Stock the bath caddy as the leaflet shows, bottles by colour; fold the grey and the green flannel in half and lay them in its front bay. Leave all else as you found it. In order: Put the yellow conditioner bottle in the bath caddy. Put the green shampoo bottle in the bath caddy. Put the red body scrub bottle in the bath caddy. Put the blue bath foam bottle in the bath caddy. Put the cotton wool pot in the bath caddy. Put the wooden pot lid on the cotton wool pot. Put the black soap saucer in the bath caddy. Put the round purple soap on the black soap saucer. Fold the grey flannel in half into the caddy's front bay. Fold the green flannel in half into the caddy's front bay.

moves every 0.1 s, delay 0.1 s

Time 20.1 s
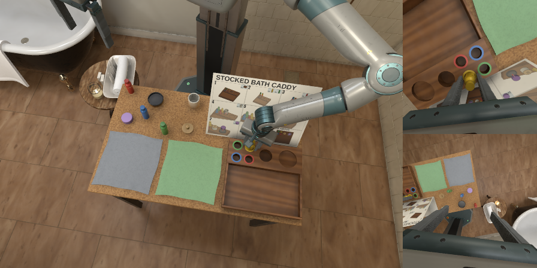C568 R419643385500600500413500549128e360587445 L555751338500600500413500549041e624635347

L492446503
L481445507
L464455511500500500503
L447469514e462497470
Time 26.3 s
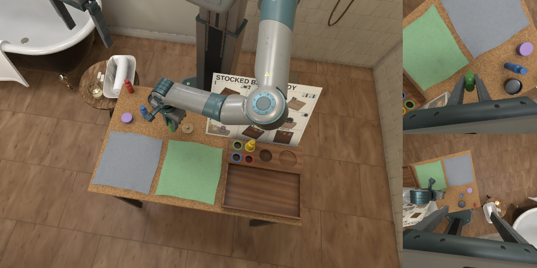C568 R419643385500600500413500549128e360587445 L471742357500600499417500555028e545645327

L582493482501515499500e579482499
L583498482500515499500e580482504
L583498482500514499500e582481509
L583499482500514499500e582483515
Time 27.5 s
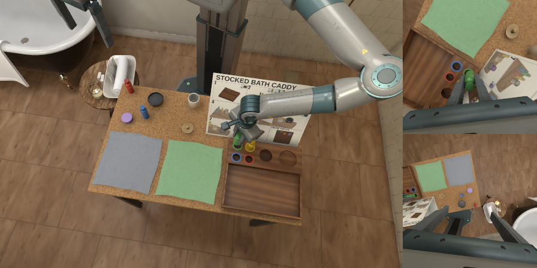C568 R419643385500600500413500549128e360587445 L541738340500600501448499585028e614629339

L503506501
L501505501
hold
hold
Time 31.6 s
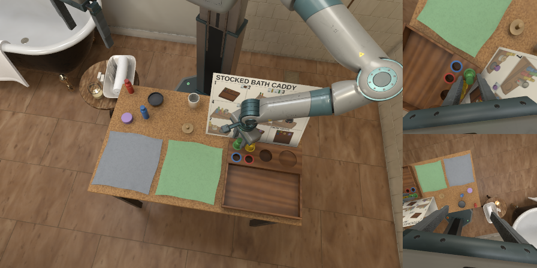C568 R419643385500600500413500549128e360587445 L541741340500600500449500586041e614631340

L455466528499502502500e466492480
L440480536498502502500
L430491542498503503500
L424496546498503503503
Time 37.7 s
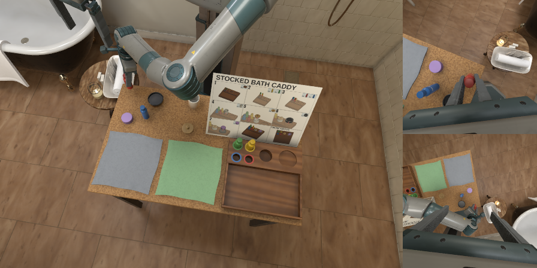C568 R419643385500600500413500549128e360587445 L418741412478597491463500593028e488656357

L556450461500492500500e545469454
L565466455500491500500e556477454
L570479451500490499500e565484456
L573490450500489499500e572490459
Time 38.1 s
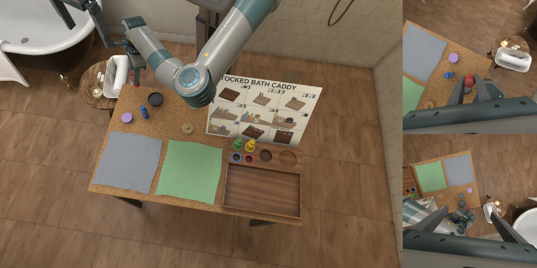C568 R419643385500600500413500549128e360587445 L432724402478597490456499590028e500646344

L574495449500489499500e578492463
L574498449500489499500e583493467
L574499449500489499500e587492472
L575500449500489499500e592490477
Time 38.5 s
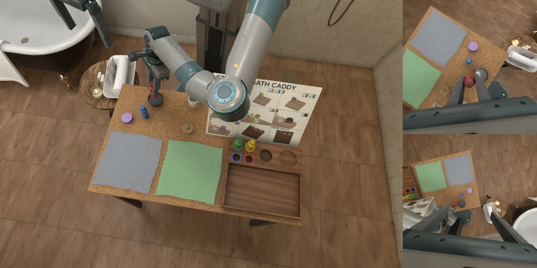C568 R419643385500600500413500549128e360587445 L454722386480597488446499584028e523643331

L574500449500489500500e595489484
L575499450500489500500e597487491
L574499451499489500500e599487497
L575499451499489499500e599484504
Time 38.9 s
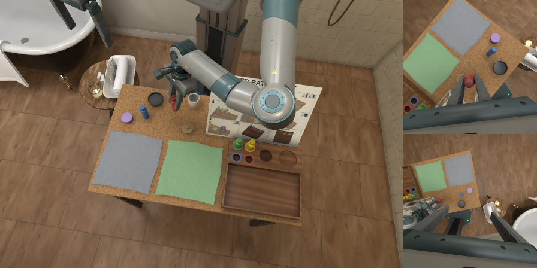C568 R419643385500600500413500549128e360587445 L477722370481597486437499577028e552640325

L575499452500489499500e599483512
L576499453500489499500e598480519
L576499455500489500500e597481527
L577499456499489500500e594482534
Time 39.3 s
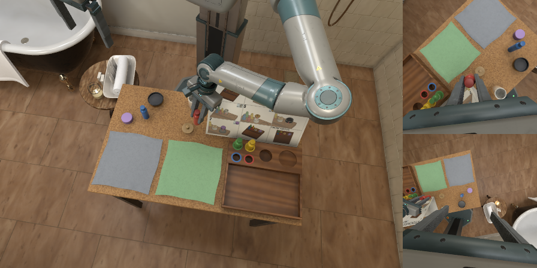C568 R419643385500600500413500549128e360587445 L500722354484597484428500570028e584635327

L577499457499489500500e589483540
L578499458499489499500e582483544
L577500458500489499500e575484547
L575505459500489499500e564487546
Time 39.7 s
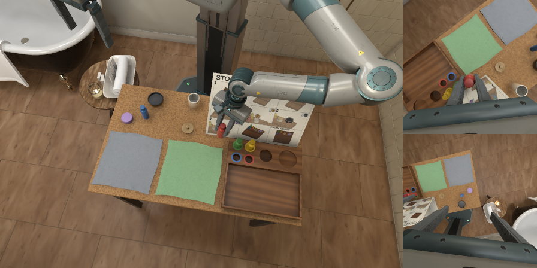C568 R419643385500600500413500549128e360587445 L524722340485597481421500561028e613629339

L571512461499490500500e553493544
L559527469499491500500e535499531
L545540477
L528542486499496499500
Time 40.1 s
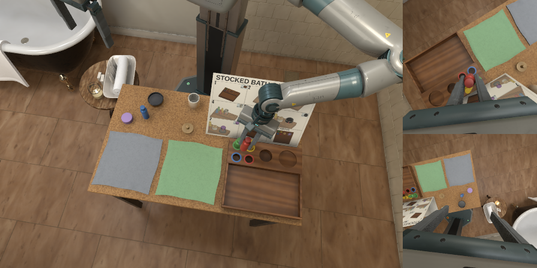C568 R419643385500600500413500549128e360587445 L546726328487597480414499552028e632626353

L515536493
L505525498
L501517500
L501510502
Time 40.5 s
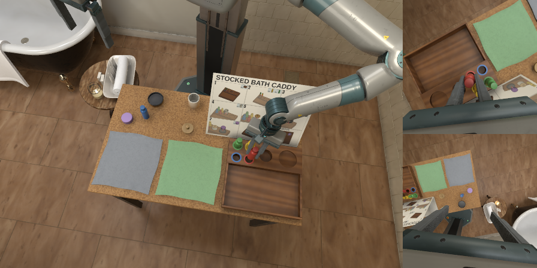C568 R419643384500600500413500549128e360587445 L553737324489597479413500549028e632629354

L501506501
hold
hold
hold
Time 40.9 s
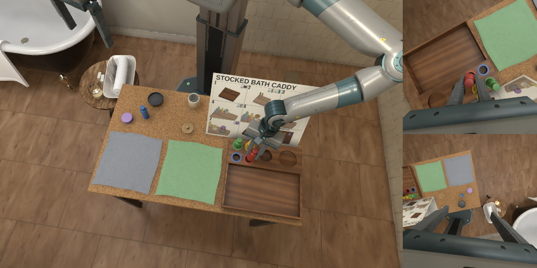C568 R419643385500600500413500549128e360587445 L554741324489597479413500549028e632630353

L499499502
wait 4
L498498502
hold
hold
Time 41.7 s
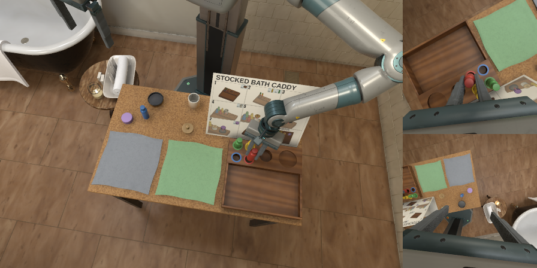C568 R419643385500600500413500549128e360587445 L553741324489597479413500549028e631630353

L499499502500500501500
hold
hold
L500498501500500500500
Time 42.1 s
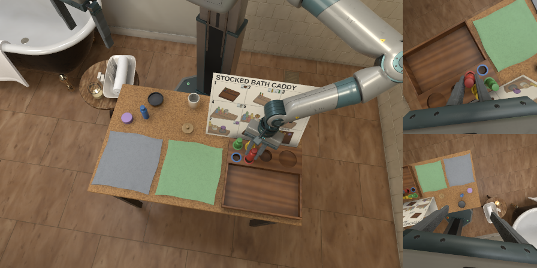C568 R419643385500600500413500549128e360587445 L553741324489597479413500549028e631630353

hold
L499501501
L499505501
L499511501
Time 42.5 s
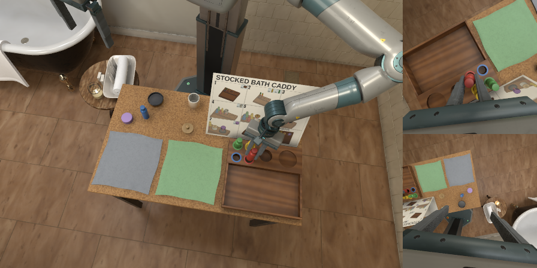C568 R419643385500600500413500549128e360587445 L553741324488597479413500549028e631630353

L499515501
L499517501
L500518502
L500517502
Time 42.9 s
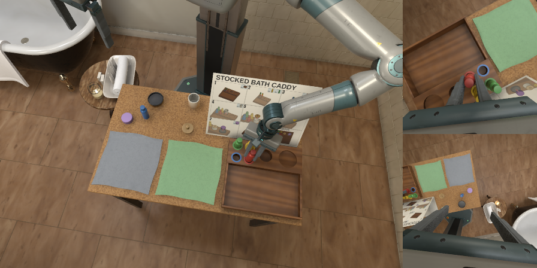C568 R419643385500600500413500549128e360587445 L553746324488597480413500549028e630632352

L500516502
L500514501
L500511501
L500507501
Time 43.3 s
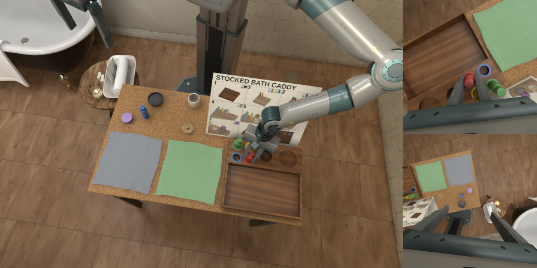C568 R419643385500600500413500549128e360587445 L553751324488597479413500549028e628635351

hold
hold
hold
R502500508 L499499502500500500513
R504500517 L499498502
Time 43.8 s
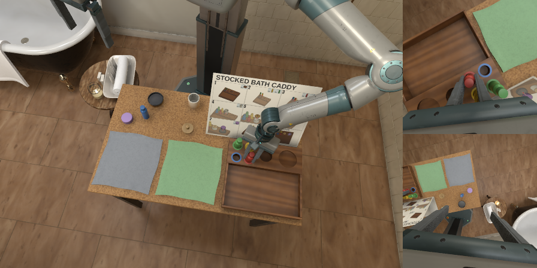C568 R419643385500600500413500549128e360587445 L553753324488597479413500549028e627636350

R509499533 L499491501
R513499547 L500480501e504491502
R517499558 L500462501e511481506
R518499561 L498447503
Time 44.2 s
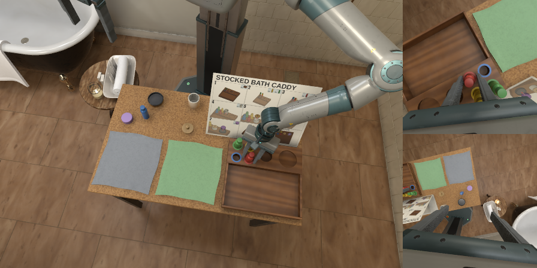C568 R421643392500600500413500549128e359587448 L553751324488597480413500549041e628635351

R515499553 L487443508501500499500
R511500540e496495516 L473448514502500499503
R506500523 L455464522503500498500
R502500511 L441478528503500498500
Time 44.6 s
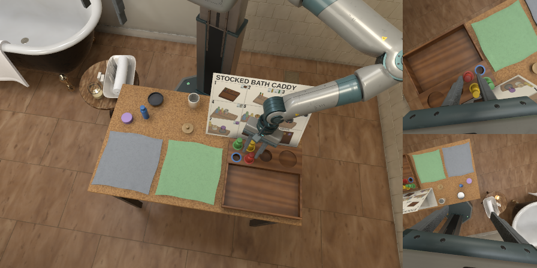C568 R426643407499600499413500549128e357585456 L551737325488597480412500548041e631629352

R500500505 L430490534504500498500e437510454
L424495537504500498504e423512451
L421498540504500498500
L421498541504500497500
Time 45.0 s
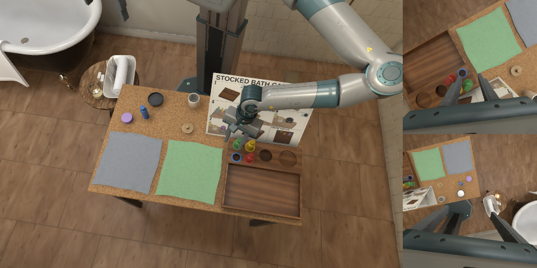C568 R427643411500600500413500549128e357584457 L533730333490598483412500548048e615631340

L420499541504500498500
L420499540504500498504e402518473
L420499541504500498500e401516480
L419499540504500498500e401514487
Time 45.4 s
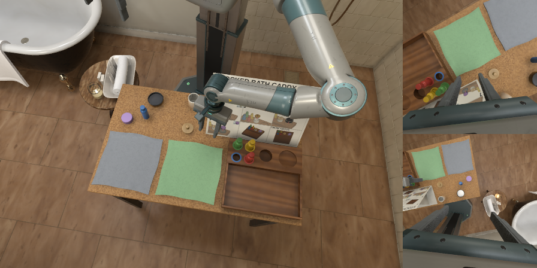C568 R427643411500600500413500549128e357584457 L506730346494599488412500548052e586637328

L420499541504501498500e404513494
L420499540504500498504e405511501
L420499541504500499500e408511508
L420499540504500499500e410510514
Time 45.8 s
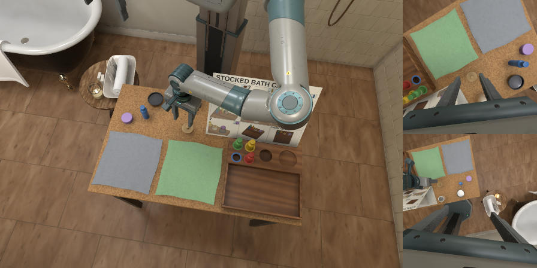C568 R427643411500600500413500549128e357584457 L480730358496600492412501548056e555641325

L420499540504500499500
L422499539504500499503
L429504536504500499500
L440509531504500499500
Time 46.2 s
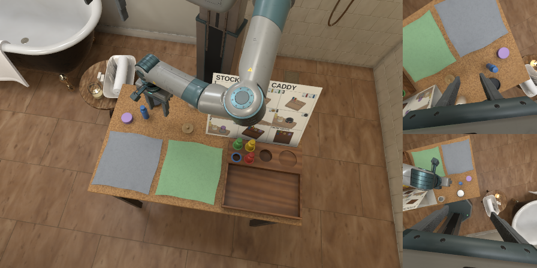C568 R427643411500600500413500549128e357584457 L458730369498600496412501548059e527644330

L457516523
L472519515
L486518508e485510511
L495514503
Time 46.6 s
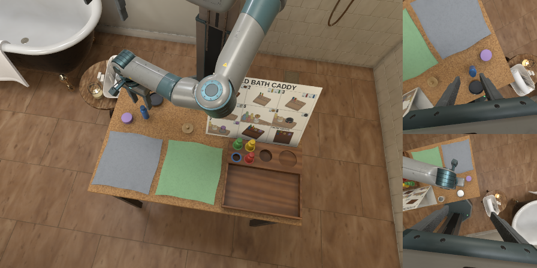C568 R426643411500600500413500549128e357584457 L439734379501600500412500548059e511649338

L499509501
hold
hold
hold
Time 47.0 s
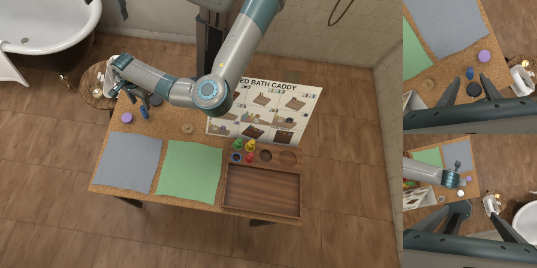C568 R427643411500600500413500549128e357584457 L437738379500600500412500548059e510651340

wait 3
L502499500
R503498501 L503499499
R504498501
hold
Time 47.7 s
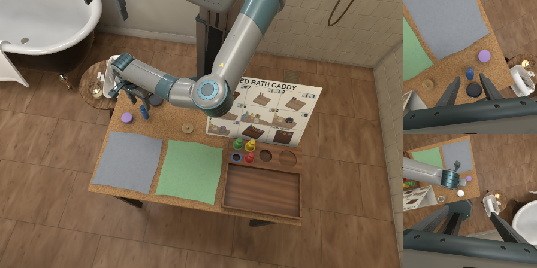C568 R427643411500600500413500549128e357584457 L437738379500600500412500548059e510651339

hold
hold
hold
L501507501
L501517502
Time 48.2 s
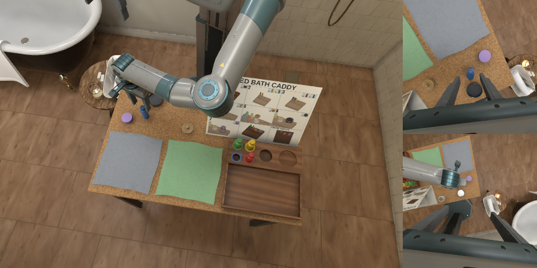C568 R427643411500600500413500549128e357584456 L437738379500600500412500548059e510651339

L501532502
L501542502
L501543501
L502535500500500500500
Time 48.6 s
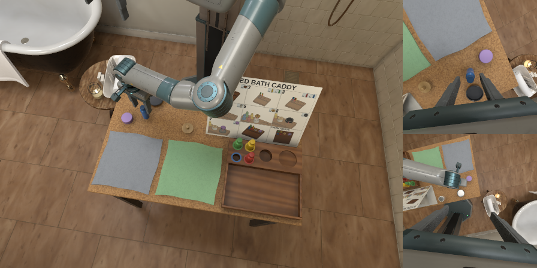C568 R427643411500600500413500549128e357584456 L437746379500600500412500548059e510656341

L502522500
L502511501
hold
L501501501500500500460
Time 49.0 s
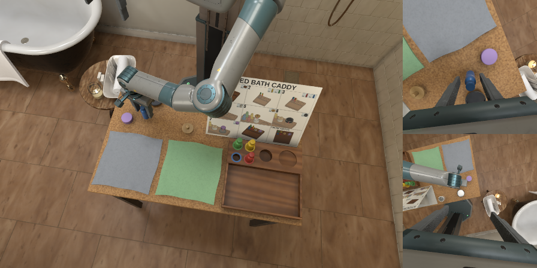C568 R427643411500600500413500549128e357584456 L437755379500600500412500548059e510661344

L501500500500500500460
L501499500500500500460
L501499500500500500471
hold
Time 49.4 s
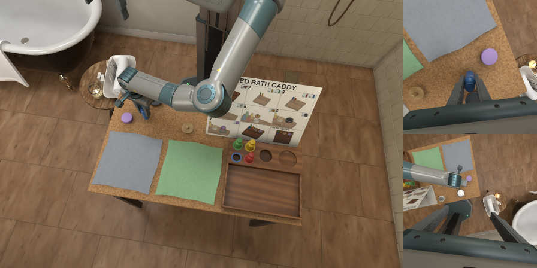C568 R427643411500600500413500549128e357584456 L437756379500600500412500548028e510662344

hold
L502490500e499493497
L504481499e501487493
L513467494500502501500e511478484
L525458488500505500500e522472477
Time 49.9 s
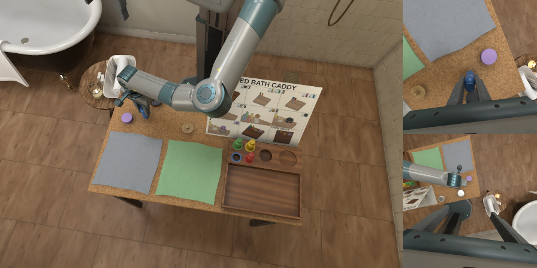C568 R427643411500600500413500549128e357584456 L438753379500600500412500548028e510660343

L542456480500508500500e539468470
L557461472500510500500e552469468
L569474466500511499500e567474468
L576485463500511499500e575479472
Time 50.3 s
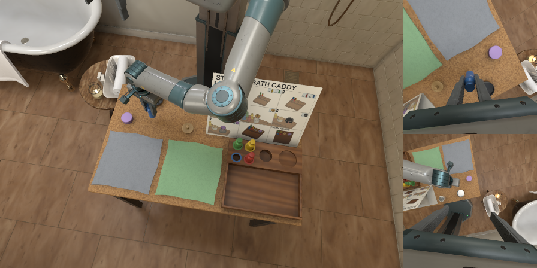C568 R427643411500600500413500549128e357584456 L450740373499600500417499555028e520651335

L579494461501511499500e579483478
L579497461500511499500e582484483
L580499461500511499500e583482488
L580499461500511499500e583483494
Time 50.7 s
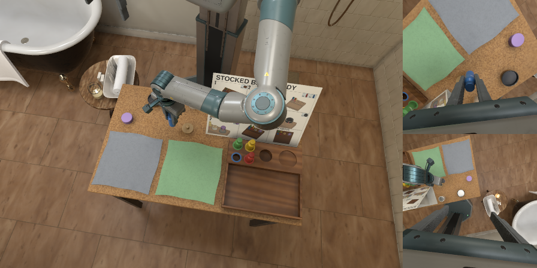C568 R427643411500600500413500549128e357584457 L474738360500600500424500565028e544645327

L580499461500511500500e584480499
L580499461500511500500
L579499461500511500500
L579499461500510499500
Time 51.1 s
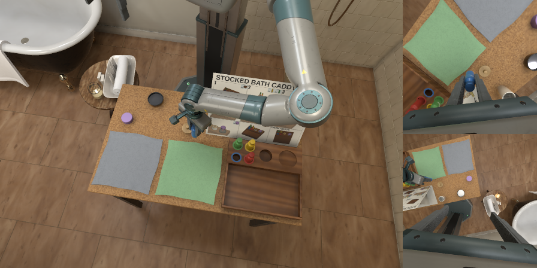C568 R428643411500600500413500549128e357584457 L498738348499600500432499574028e571639326

L579499461500511499500e575481519
L578499462500511499500e572482523
L575499463500510500500e565482525
L569499467500509500500
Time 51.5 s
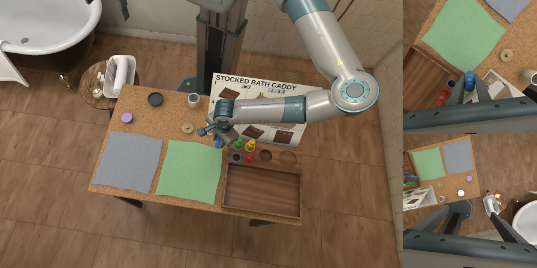C568 R428643411500600500413500549128e357584457 L523738335500600501442499581028e596633331

L553500474499507500500
L536501483499505499500
L519503491
L508505496
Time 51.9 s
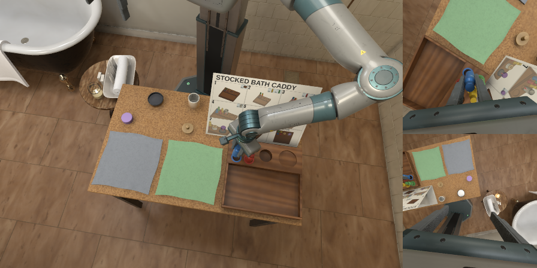C568 R428643411500600500413500549128e357584457 L539739327500600501448499585028e612630338

L503506499
L501505501
hold
hold
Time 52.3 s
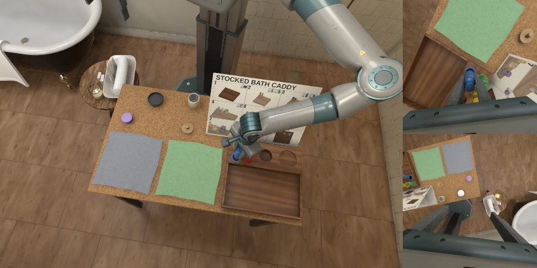C568 R428643411500600500413500549128e357584457 L540741326500600500448500586028e613630339

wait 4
L499499502
L498499502
hold
hold
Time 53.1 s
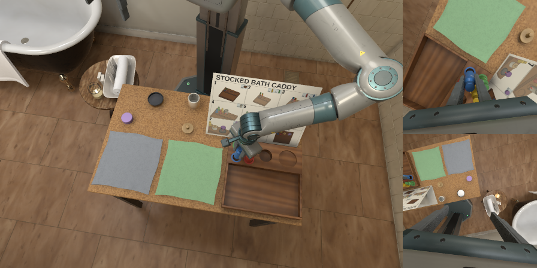C568 R428643411500600500413500549128e357584457 L540741326500600500448500586028e613630339

hold
hold
L500502501
L500506501
L499511501
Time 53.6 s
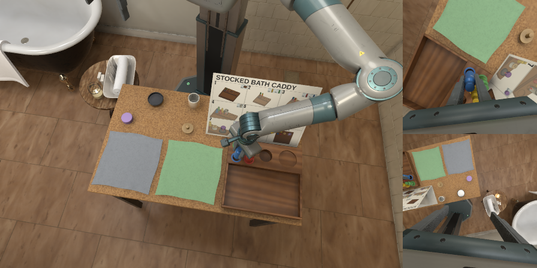C568 R428643411500600500413500549128e357584457 L540741326500600500448500586028e612631339

L499515501
L499517500
L500518501
L500517501
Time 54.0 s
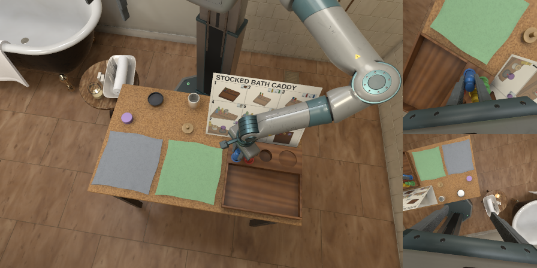C568 R428643411500600500413500549128e357584457 L540746326500600500448500586028e611633338

L500516501
L500514501
L500511501e493505497
Le494501497
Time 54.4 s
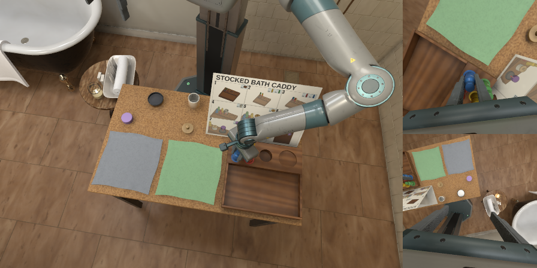C568 R428643411500600500413500549128e357584457 L540752326500600500448500586028e609636338

hold
hold
hold
hold
L500499501500500500513
